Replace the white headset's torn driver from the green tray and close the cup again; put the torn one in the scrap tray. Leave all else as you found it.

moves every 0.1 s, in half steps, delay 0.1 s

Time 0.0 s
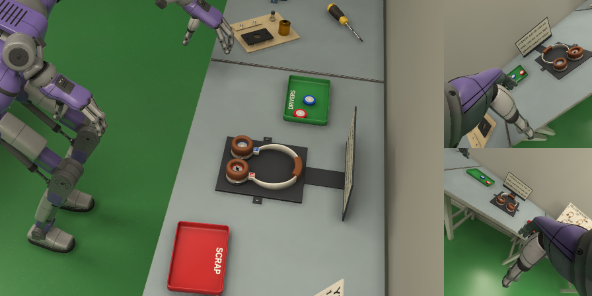C547 R426771520500600500597500477096t515488623i521606624m504606625r487607622e350771503 L499773598500600500403500523096t515512623i521394624m504394625r487393622e470747676

hold
L500502500
R500502500e496498502 Le499498501
Re493496504 Le497494503
Re490494507 Le497488503
Re488492508 L500502500e496486504
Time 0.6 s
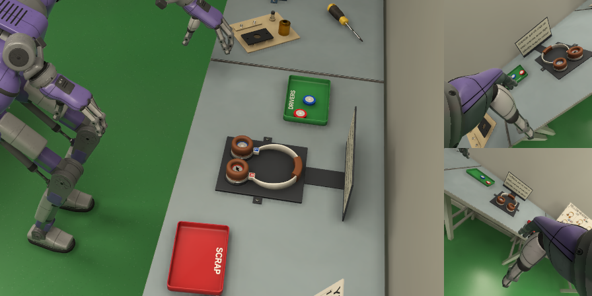C547 R426771520500600500597500477096t515488623i521606624m504606625r487607622e349771504 L499773598500600500403500523096t515512623i521394624m504394625r487393622e470745676

Re486490509 Le496484504
Re485488510 Le495482506
R500502500e483486512 Le495480506
Re482486513 Le495480506
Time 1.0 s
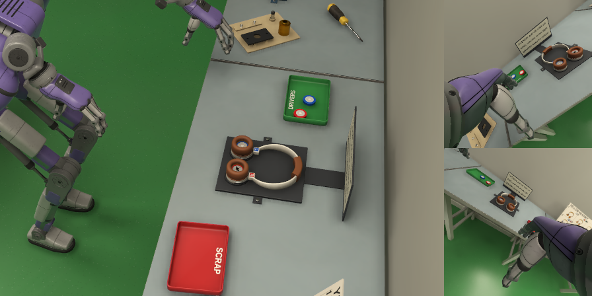C547 R426771520500600500597500477096t515488623i521606624m504606625r487607622e346768506 L499773598500600500403500523096t515512623i521394624m504394625r487393622e469742678

Re483486512 Le496480504
R500500500e486486512 Le494480503
R500500500e486484512 Le494480503
R500498500e488486510 L500498500e494482503
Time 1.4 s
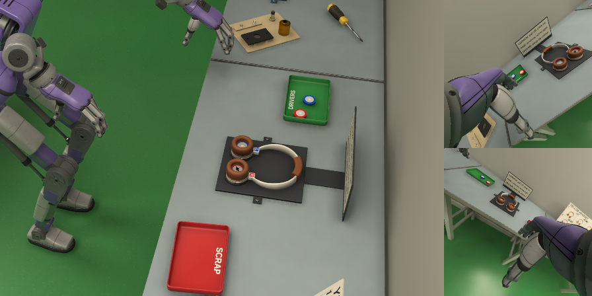C547 R426771520500600500597500477096t515488623i521606624m504606625r487607622e344766507 L499773598500600500403500523096t515512623i521394624m504394625r487393622e468739678

Re489488509 Le496486502
L500500500
R500498500
hold
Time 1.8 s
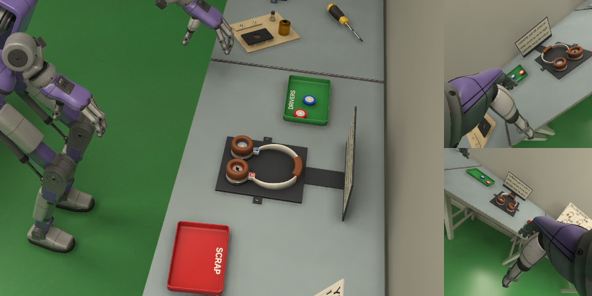C547 R426771520500600500597500477096t515488623i521606624m504606625r487607622e342763509 L499773598500600500403500523096t515512623i521394624m504394625r487393622e468736679

hold
hold
hold
B501499500
B504496501
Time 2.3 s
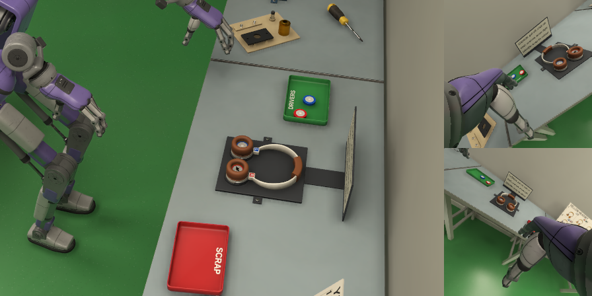C547 R426771520500600500597500477096t515488623i521606624m504606625r487607622e342763509 L499773598500600500403500523096t515512623i521394624m504394625r487393622e468736679

B508491501
B512487502
B516483502
B520479503
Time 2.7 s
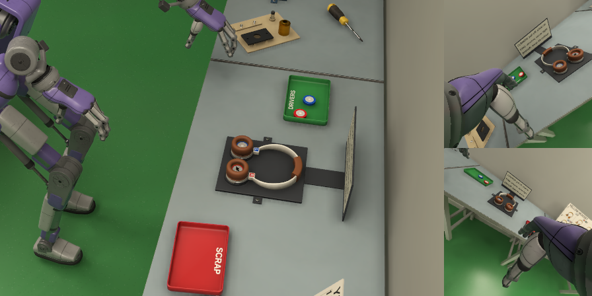C547 R429771516500600500597500477096t515488623i521606624m504606625r487607622e344763505 L502773594500600500403500523096t515512623i521394624m504394625r487393622e469736675

B523475503
B526471504
B530468504
B533465505
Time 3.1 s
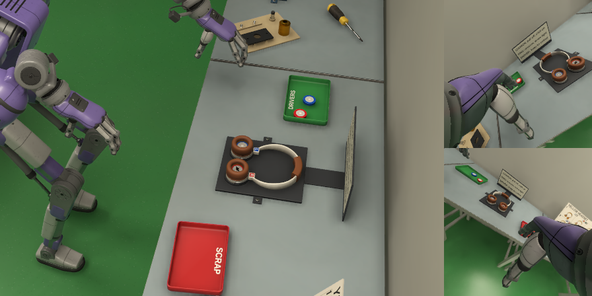C547 R437771504500600500598500478096t515488623i521606624m504606625r487607622e352763494 L509773583500600500402500522096t515512623i521394624m504394625r487393622e476736665

B534463505
B535462505
B536461505
B537460506
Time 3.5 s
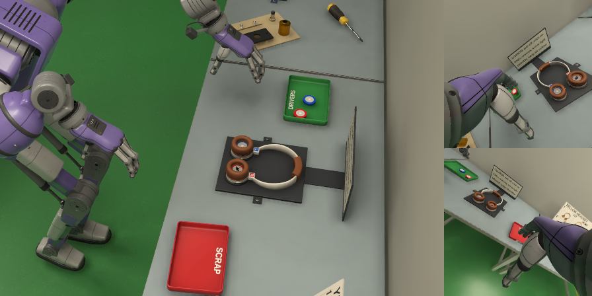C547 R451771485500600500598500480096t515488623i521606624m504606625r487607622e367763471 L522773565500600500402500520096t515512623i521394624m504394625r487393622e488736644

B538460506
B538460506
B537460505
B536461505
